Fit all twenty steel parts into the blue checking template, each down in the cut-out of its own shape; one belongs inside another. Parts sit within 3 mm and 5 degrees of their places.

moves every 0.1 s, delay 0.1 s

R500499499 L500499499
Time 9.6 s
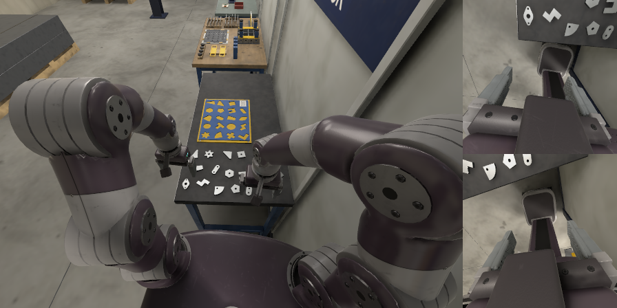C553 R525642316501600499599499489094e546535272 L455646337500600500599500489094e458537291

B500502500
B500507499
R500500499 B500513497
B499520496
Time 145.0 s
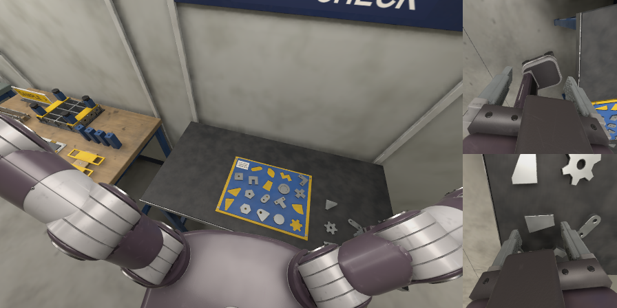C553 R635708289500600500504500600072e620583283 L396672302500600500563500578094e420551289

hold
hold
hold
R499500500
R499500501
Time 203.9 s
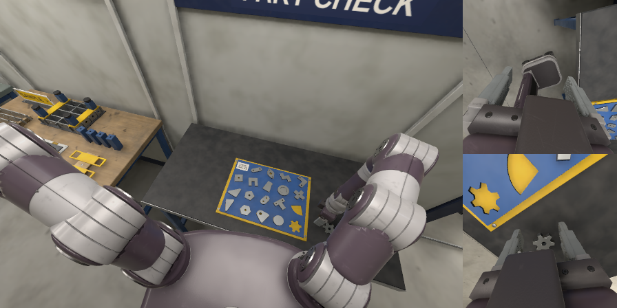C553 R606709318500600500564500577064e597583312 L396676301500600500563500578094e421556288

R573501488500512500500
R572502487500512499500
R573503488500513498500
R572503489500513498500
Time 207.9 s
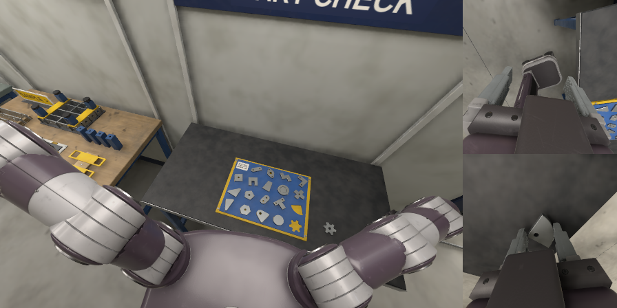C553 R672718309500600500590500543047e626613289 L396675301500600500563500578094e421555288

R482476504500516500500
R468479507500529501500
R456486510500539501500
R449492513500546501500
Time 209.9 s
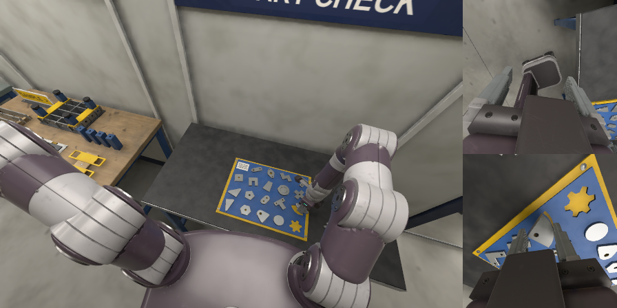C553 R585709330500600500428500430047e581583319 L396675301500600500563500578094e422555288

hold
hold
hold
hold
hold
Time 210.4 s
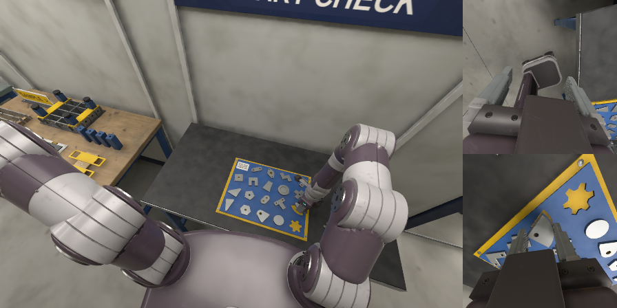C553 R585709330500600500427500432047e580583319 L396675301500600500563500578094e421555288

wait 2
R498506501
R495512502
R495515502
R498513501
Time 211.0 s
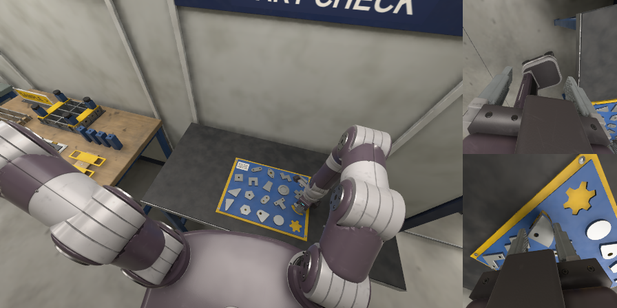C553 R584711331500600500427500432047e580585321 L396675301500600500563500578094e421555288

R500509499
R500505499
R500503499
R500503499
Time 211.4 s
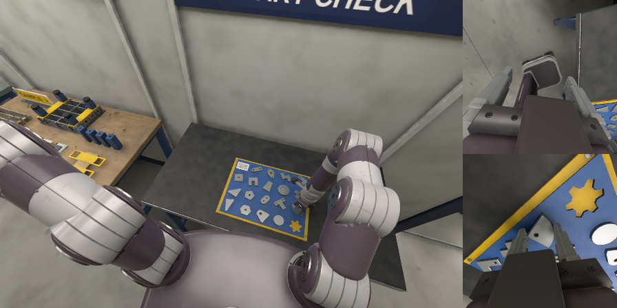C553 R583716331500600500427500432047e580590322 L396675301500600500563500578094e421555288

R500502499
R500501499
hold
hold
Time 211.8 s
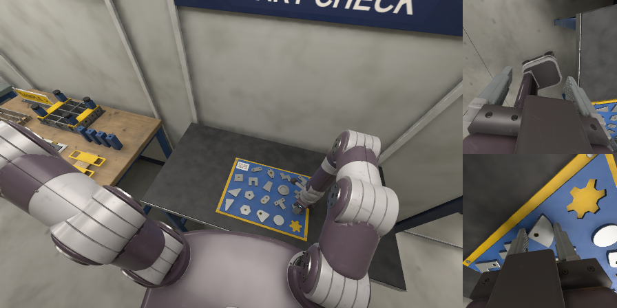C553 R583717331500600500427500432047e580591323 L396675301500600500563500578094e421555288

R500500499500500500510
hold
hold
hold
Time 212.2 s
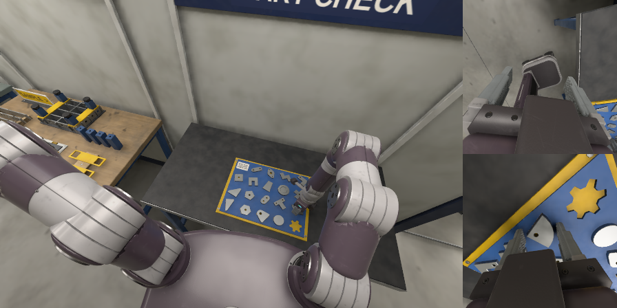C553 R583718331500600499427500432057e580591323 L396675301500600500563500578094e421555288

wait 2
R501495499
R501491499
R502486498500499500500
R506483495500496500500
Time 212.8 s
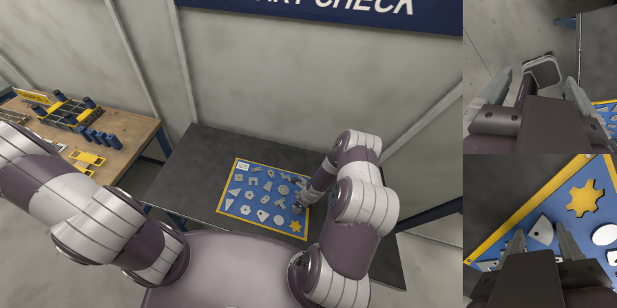C553 R583716331500600500427500432057e580590322 L396675301500600500563500578094e421555288

R518483486500485500500
R530487476500474500514
R542493468500465500500
R550498464500459500500
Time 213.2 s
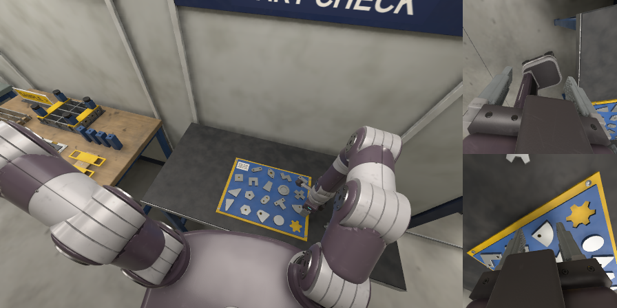C553 R590709326500600500443500418065e586583317 L396675301500600500563500578094e422555288

R550502463499458500500
R545504467499462499500
R532504478500473499500
R519502488500485499500
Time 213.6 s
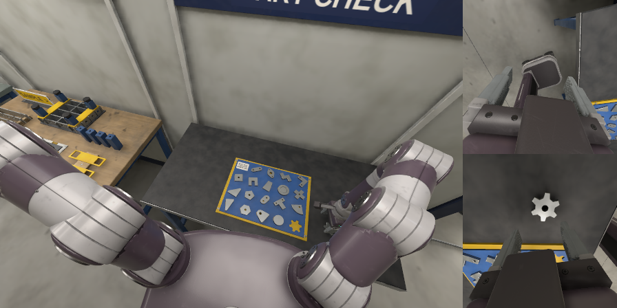C553 R609710312500600500497500400071e603584306 L396675301500600500563500578094e421555288

R509500495499493499500
hold
hold
hold
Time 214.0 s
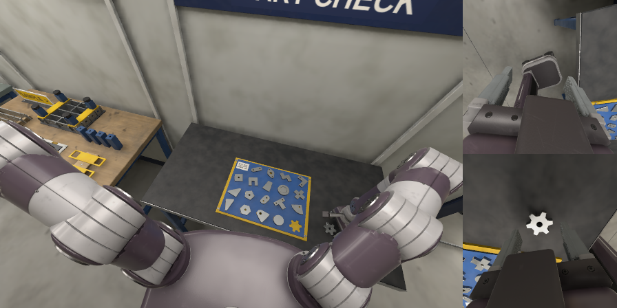C553 R614711308500600500512500401071e608584303 L396675301500600500563500578094e421555288

R500506499
R500512499
R500516499
R500517500
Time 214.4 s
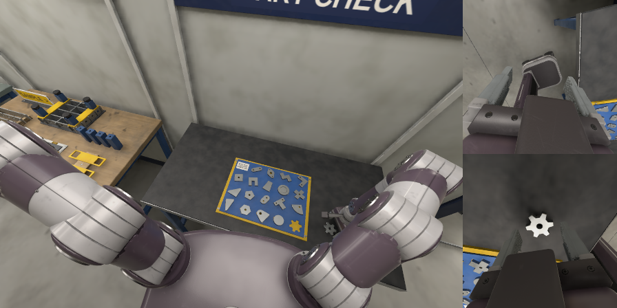C553 R614713308500600500511499401071e607587303 L396675301500600500563500578094e421555288

R500513500
R501507500
hold
hold
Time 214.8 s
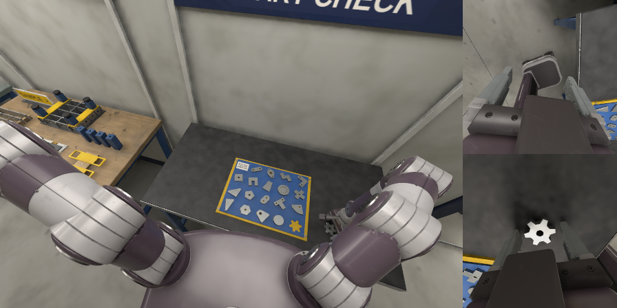C553 R615719309500600499511499401071e607593303 L396675301500600500563500578094e421555288

R500499499500500500474
hold
hold
hold
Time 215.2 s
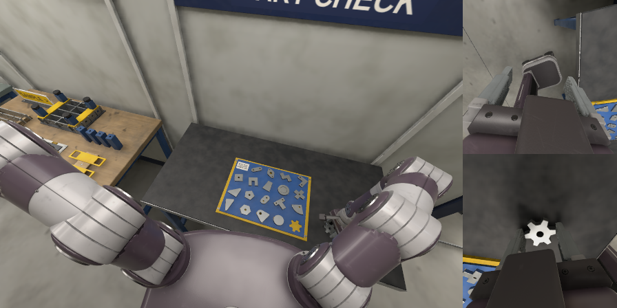C553 R615719308500600499511499401055e608593303 L396675301500600500563500578094e421555288

hold
hold
R499494500
R499488500
R498482500
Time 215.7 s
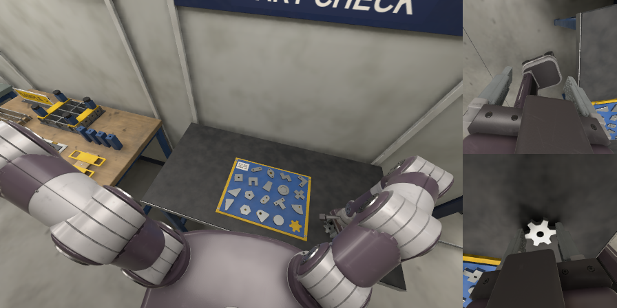C553 R614718309500600499511499401055e607592303 L396675301500600500563500578094e421555288

R493478499500499500500
R479478501500494500500
R463481503500489500500
R449488504500485501500
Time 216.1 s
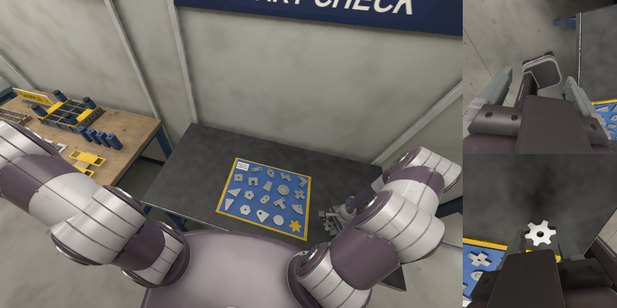C553 R608710309501600499517499401055e603584303 L396675301500600500563500578094e421555288

R441495504500483501500
R441500504501483501500
R446503503501485501500
R462503502500489501500
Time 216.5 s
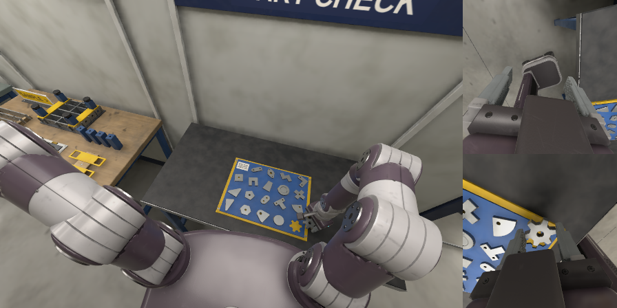C553 R586708311501600500539499408055e583581303 L396675301500600500563500578094e422555288

R479502500500494501500
R492501499500497501500
hold
hold
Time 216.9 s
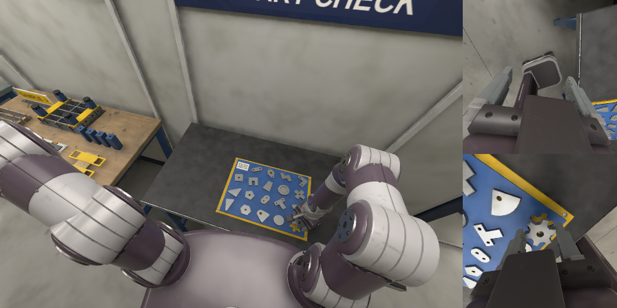C553 R578709312500600500547499412055e574582303 L396675301500600500563500578094e422555288

hold
R498506499
R496513498
R497515498
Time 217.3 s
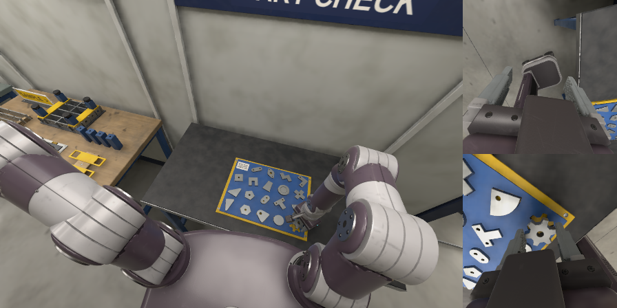C553 R577711311500600499547499412055e574583304 L396675301500600500563500578094e421555288

R499513498
R500509499
R500505500
R500504499
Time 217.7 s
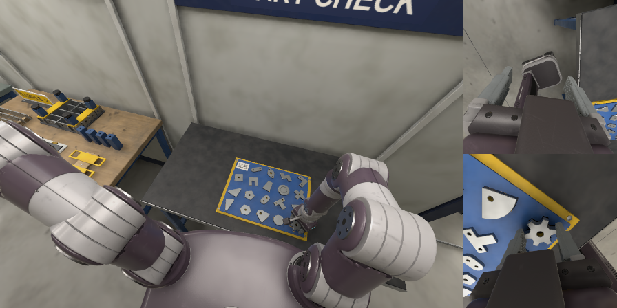C553 R576716311500600500547499412055e573589303 L396675301500600500563500578094e421555288

R501503499
R501504499
hold
R500503499
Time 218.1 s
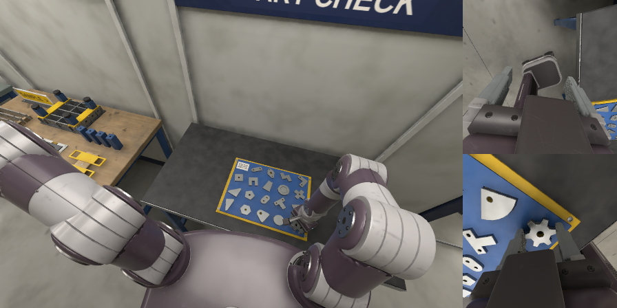C553 R577717311500600500547500412055e573590303 L396675302500600500563500578094e422555289

R500503499
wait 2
R500501499
R500499499
R501499499
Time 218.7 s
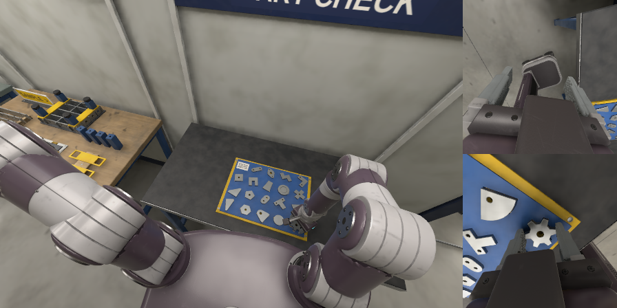C553 R577717311500600500547500412055e573590303 L396675302500600500563500578094e421555289

R501499499500499500500
R501500499
R500502499
R500503499
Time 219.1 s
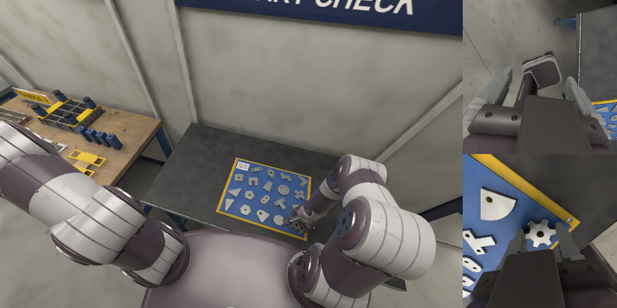C553 R577717311500600500548500412055e573590303 L396675301500600500563500578094e421555288

R500504499
hold
hold
R500501499501500501510
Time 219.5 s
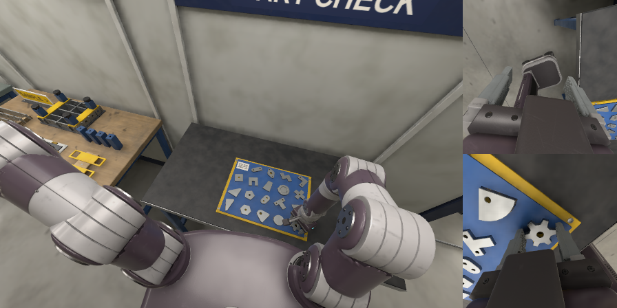C553 R577718311501600499548499412055e573591303 L396675301500600500563500578094e422555288

R500500499
hold
hold
hold
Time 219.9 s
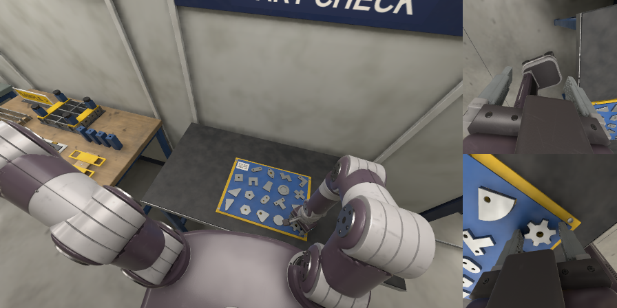C553 R576718311500600500548500412065e573591303 L396675301500600500563500578094e421555288

hold
R501493500
R501484500
R501474499
R502467498
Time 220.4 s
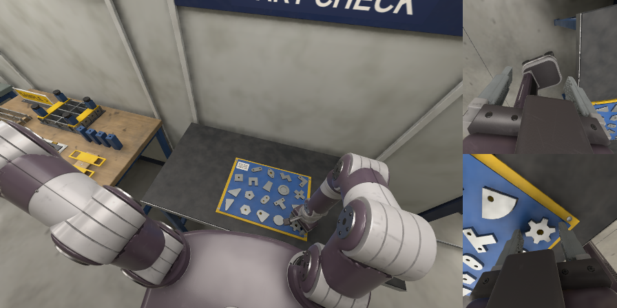C553 R577715311500600500548500412065e573588303 L396675301500600500563500578094e421555288

R507460495
R512456493499500500505
R515459491
R516467491
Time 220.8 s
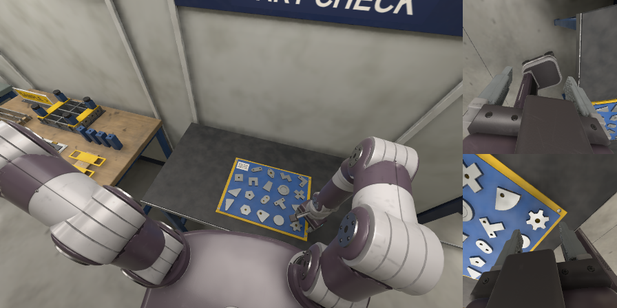C553 R579698310500600500548500412070e576572301 L396675301500600500563500578094e422555288

R513479493
R508488495
hold
hold
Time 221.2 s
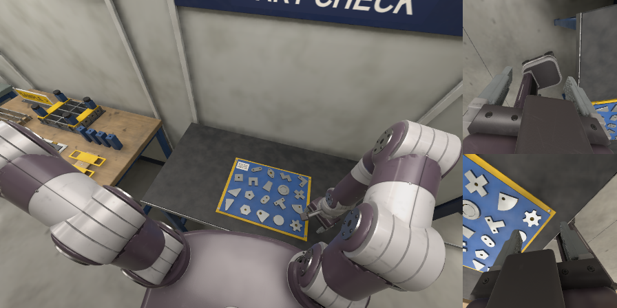C553 R584688307500600500548500412070e580562300 L396675301500600500563500578094e421555288

hold
hold
hold
hold
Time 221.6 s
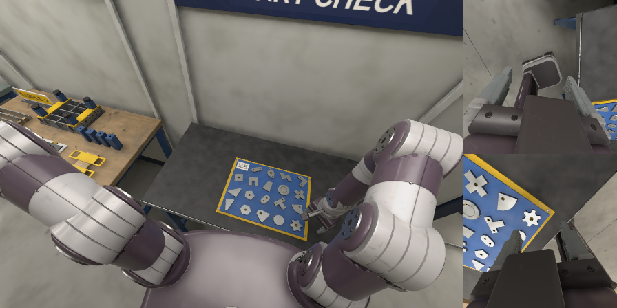C553 R584688307500600500548500412070e580562300 L396675301500600500563500578094e421555288

hold
hold
hold
hold
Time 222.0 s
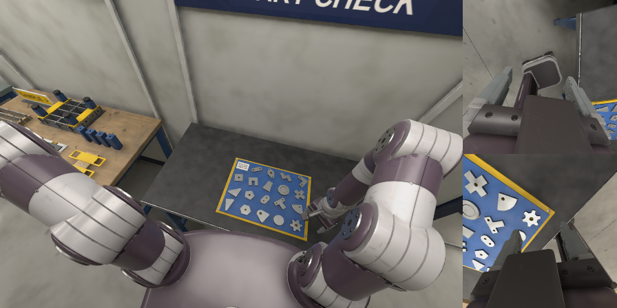C553 R584688307500600500548500412070e580562300 L396675301500600500563500578094e421555288

hold
hold
hold
hold
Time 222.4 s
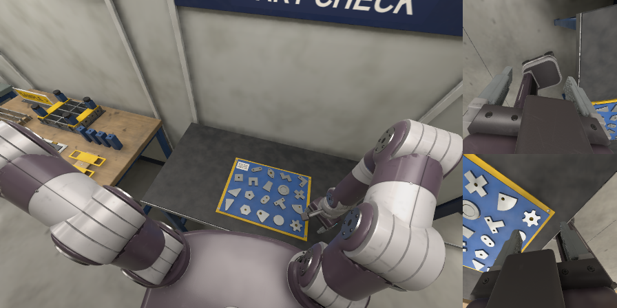C553 R584688307500600500548500412070e580562300 L396675301500600500563500578094e421555288

done
